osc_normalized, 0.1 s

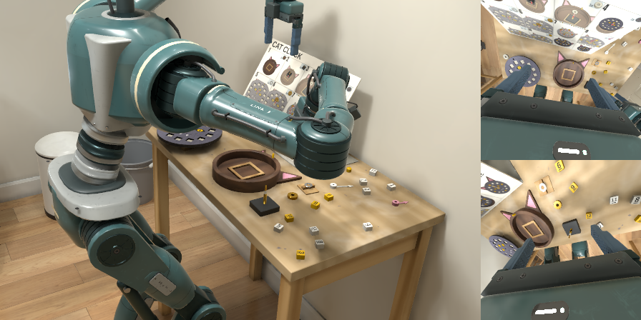R 354 -237 943, -5 30 -95, -25 -93 -28, 110. L 479 40 1110, 0 0 -100, 0 -100 0, 110. Base. Camera -382 -1105 1519, 48 74 -47, 85 -53 4

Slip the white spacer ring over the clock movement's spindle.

[-0.006, 0.050, -0.014, -0.047, -0.015, 0.039, -1.00, 0.000, 0.000, 0.000, 0.000, 0.000, 0.000, -1.00, 0.000, 0.000, 0.000]
